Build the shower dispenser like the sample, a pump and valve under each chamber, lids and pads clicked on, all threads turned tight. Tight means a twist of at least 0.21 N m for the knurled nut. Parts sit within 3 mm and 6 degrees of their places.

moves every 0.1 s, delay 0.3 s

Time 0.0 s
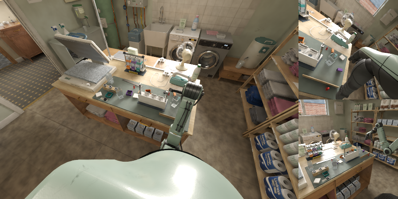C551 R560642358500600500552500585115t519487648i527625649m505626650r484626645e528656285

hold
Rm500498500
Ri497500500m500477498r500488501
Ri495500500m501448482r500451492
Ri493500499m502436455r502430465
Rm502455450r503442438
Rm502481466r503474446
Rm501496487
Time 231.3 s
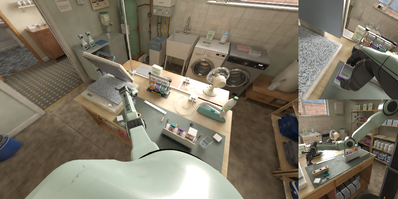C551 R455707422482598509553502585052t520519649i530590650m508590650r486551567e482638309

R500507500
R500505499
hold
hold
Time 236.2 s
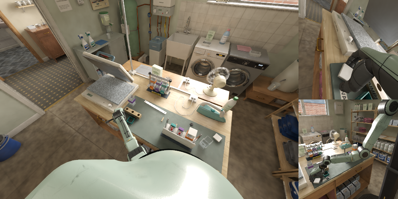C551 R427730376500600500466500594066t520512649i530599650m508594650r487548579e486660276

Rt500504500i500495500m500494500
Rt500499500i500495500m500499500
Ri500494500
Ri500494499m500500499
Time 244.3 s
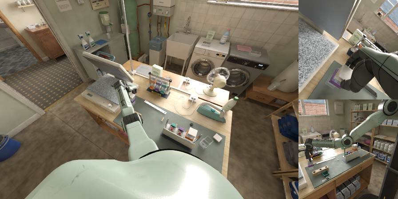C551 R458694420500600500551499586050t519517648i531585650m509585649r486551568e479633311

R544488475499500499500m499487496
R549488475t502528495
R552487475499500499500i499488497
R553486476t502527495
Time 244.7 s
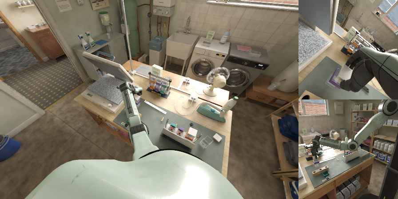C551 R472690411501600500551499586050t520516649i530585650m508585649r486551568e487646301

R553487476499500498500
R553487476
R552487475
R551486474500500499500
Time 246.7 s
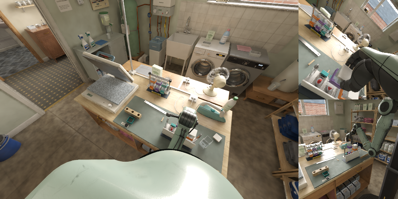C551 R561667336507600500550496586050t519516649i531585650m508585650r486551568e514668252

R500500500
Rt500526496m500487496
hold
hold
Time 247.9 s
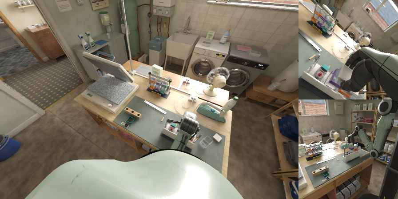C551 R562673332509600499548497588050t518516649i531585650m509585650r486551568e511668246

R500509500
R499507500
R500505500t502527496i499489498
R500504500
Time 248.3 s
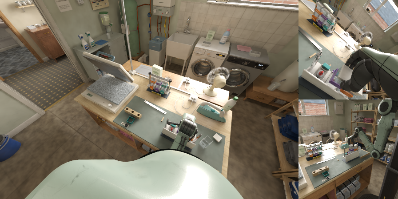C551 R562678332509600499548497588050t518516649i531585650m509585650r486551568e509668242

R500503500
hold
hold
Rt502520497i499492498m499490496
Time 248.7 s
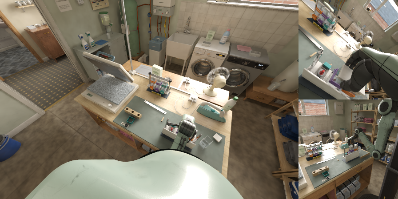C551 R562681332509600499548496588050t518516649i531585650m509585650r486551568e508668241

Rt501507500i500497500m500496499
Rt500499500i500501500m500501500
hold
R500500500i500501500m500501500
Rt500499500i500501500
Rt500497500i500503500m500503500
R499498500t500495500i500508500m500509500r500499503
R496490501500499500500t501494500i500512500m500512500r500498507
R491483503500496500500t501493500i500513499m500512500r500497508
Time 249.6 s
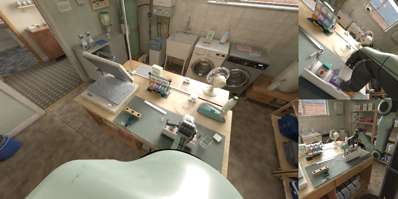C551 R562681332509600499548496588056t518513649i531588651m509588650r486551568e508668241

R479485508500490501500t501492500i499512499m500511500r500498507
R467491513500485501500r500499505
R455496516500481501500t500498500r500500503
R447500518500478502500t500501500i500501500
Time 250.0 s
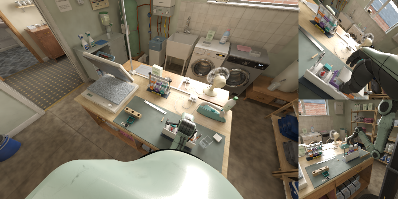C551 R559676333509600500544496590077t519506649i531602650m509601650r487549575e509668243

R444504520499476502500t500503500r500500501
R444508521499475502500
R446515521500475502500
R448522520500477503500
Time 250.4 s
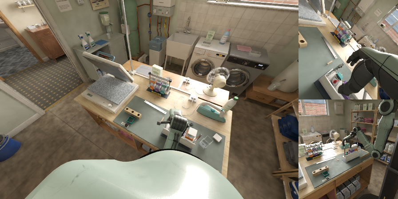C551 R536675341507600502510498599085t519503649i530607650m509607650r487548579e509668245

R448527518500478503500
R449529518500478502500
R450531518500478502500
R450531519500478502500
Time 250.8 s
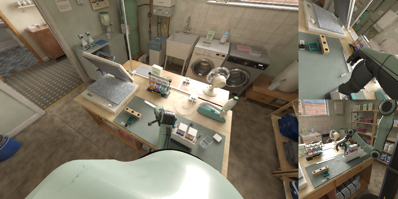C551 R512684350504600502475499597083t519505649i530607650m509607650r487548580e509668246

R451530519500478502500
R451530519500478502500
R450530519499478502500
R451530519499479501500
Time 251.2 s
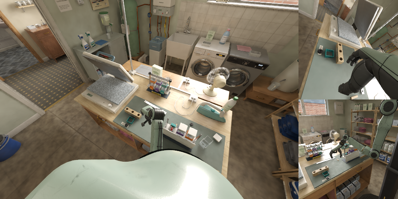C551 R493696357503600502448500585083t519505649i530607650m509607650r487548580e508668251

R454528518500480501500
R458526515500482502500
R465523512500485502500
R473521510500488501500
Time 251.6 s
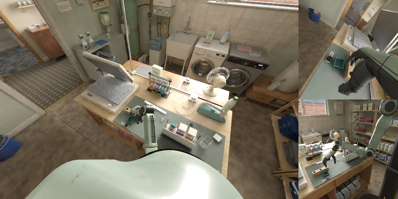C551 R469710366502600500421501561083t519505649i530607650m509607650r487548580e505665266

R483517507500492501500
R491513504501496501500
R497507502
hold
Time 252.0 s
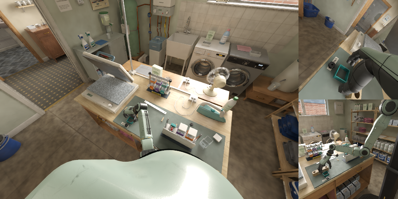C551 R456719370500600499411501545083t519505649i530607650m509607650r487548580e501662276

R500500500500500500500
hold
hold
hold
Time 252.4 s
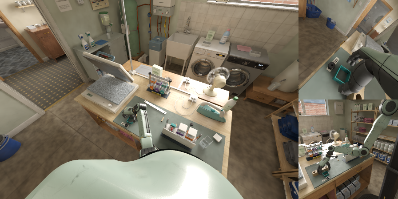C551 R455721370500600500410500544083t519505649i530607650m509607650r487548580e501661277

R505493503500498500500
R511486508500496500500
R517482515500495500500
R522482520500493500500
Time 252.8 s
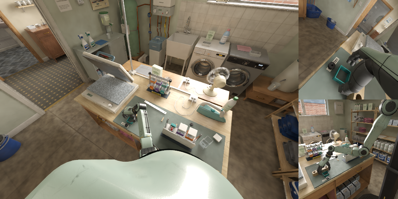C551 R456720371500600500410500543083t519505649i530607650m509607650r487548580e501661278

R530488526500490500500
R535494530499488500500
R535498530499488500500
R532500528500489500500
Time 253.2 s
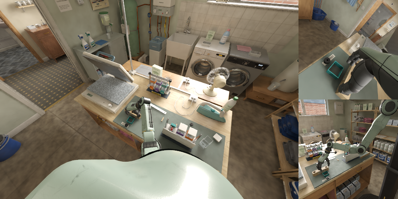C551 R464714378500600501406500534083t519505649i530607650m509607650r487548580e503658285

R527502523500491500500
R521504517500493499500
R514507511500495499500
R509507507501497500500
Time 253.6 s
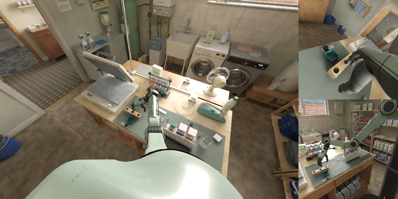C551 R479713391499600500401499516083t519505649i530607650m509607650r487548580e509644307

R504505504
hold
R499499500500500499500
hold
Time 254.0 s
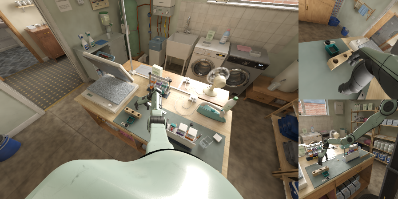C551 R484716395499600500401499510083t519505649i530607650m509607650r487548580e511637314

R500500500
hold
hold
hold
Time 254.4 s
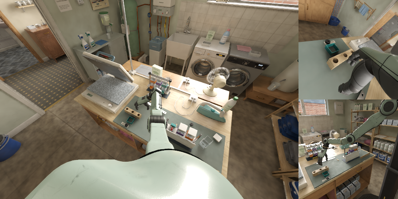C551 R484716395500600500401500510083t519505649i530607650m509607650r487548580e511637314

R494495494500502500500
R487491489500504500500
R481492482500506500500
R476495478500509500500
R470499473500511501500
